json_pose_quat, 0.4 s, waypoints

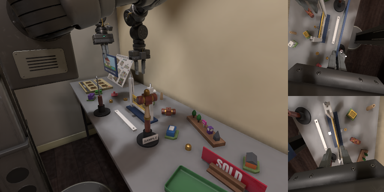R 505 6 281, 0 0 -100, 100 -9 0, 30. L 384 167 366, -2 -26 -97, -100 8 0, 4. Camera 15 -683 489, 55 74 -39, 80 -61 -3
{"right": {"position": [0.505, 0.006, 0.281], "rotation": [0.000, 0.737, 0.676, -0.002], "gripper": 0.030}, "left": {"position": [0.384, 0.167, 0.366], "rotation": [0.096, 0.671, -0.730, 0.088], "gripper": 0.004}}

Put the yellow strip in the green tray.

{"right": {"position": [0.508, 0.034, 0.125], "rotation": [0.000, 0.737, 0.676, 0.001]}, "left": {"position": [0.384, 0.166, 0.366], "rotation": [0.097, 0.671, -0.730, 0.089], "gripper": 0.000}}
